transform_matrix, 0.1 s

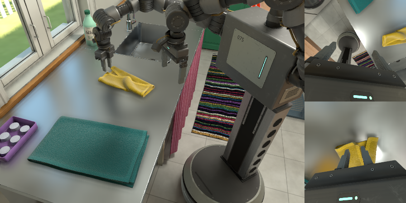R 568 -546 59, 0 0 -100, -86 -52 0, 34. L 453 -59 299, 0 0 -100, 0 -100 0, 110. Camera 862 563 821, -34 -66 -67, -89 46 1
right matrix: 0.515 -0.857 0.000 0.568 -0.857 -0.515 0.000 -0.546 0.000 0.000 -1.000 0.059; gripper: 0.034
left matrix: 1.000 0.001 0.000 0.453 0.001 -1.000 0.000 -0.059 0.000 0.000 -1.000 0.299; gripper: 0.110

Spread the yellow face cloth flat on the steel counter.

right matrix: 0.516 -0.857 0.001 0.568 -0.857 -0.516 0.001 -0.546 0.000 -0.001 -1.000 0.033
left matrix: 1.000 0.001 0.000 0.453 0.001 -1.000 0.001 -0.059 0.000 -0.001 -1.000 0.299
